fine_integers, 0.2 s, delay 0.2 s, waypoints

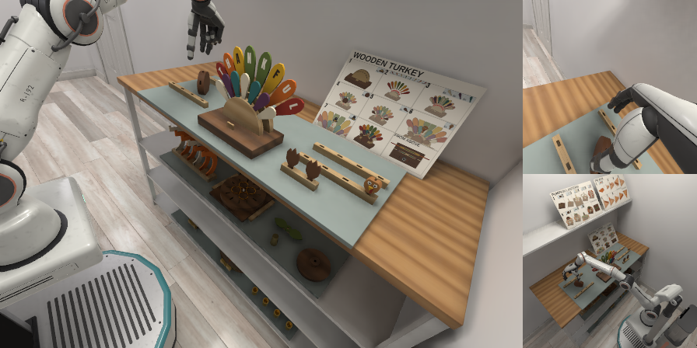R 721 400 1025, -14 9 -99, 78 62 -5, 117, tips 21 -3 177, 34 136 178, 9 136 178, -14 57 94, -31 56 85. Base. Camera 245 -550 1297, 54 54 -65, 78 -62 12
72077,39957,102540,-12998,-26799,-317,11719,2107,-290,17667,3375,13551,17827,895,13567,17795,-1398,5723,9401,-3062,5567,8497,0,0,0

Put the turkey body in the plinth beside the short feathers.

71656,36830,101835,-11599,-27010,487,11693,2120,-233,17669,3373,13567,17825,892,13583,17796,-1410,5733,9416,-2998,5563,8499,3,-6,-2
